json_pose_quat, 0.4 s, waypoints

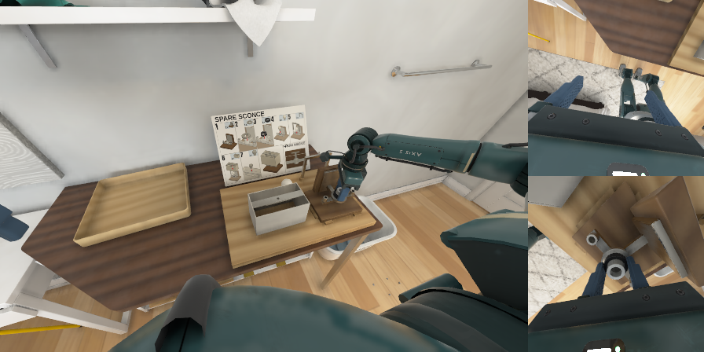R 421 -409 108, 0 0 -100, 88 -47 0, 38. L 311 292 379, 0 0 -100, 0 -100 0, 110. Base. Camera 109 -26 572, 70 -23 -68, -31 -95 0
{"right": {"position": [0.421, -0.409, 0.108], "rotation": [0.000, -0.857, -0.515, 0.001], "gripper": 0.038}, "left": {"position": [0.311, 0.292, 0.379], "rotation": [0.000, -1.000, 0.000, 0.000], "gripper": 0.110}, "base": [0.000, 0.000, 0.000]}

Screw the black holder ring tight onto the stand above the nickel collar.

{"right": {"position": [0.421, -0.409, 0.109], "rotation": [0.000, -0.872, -0.490, 0.001], "gripper": 0.032}, "left": {"position": [0.311, 0.293, 0.378]}}
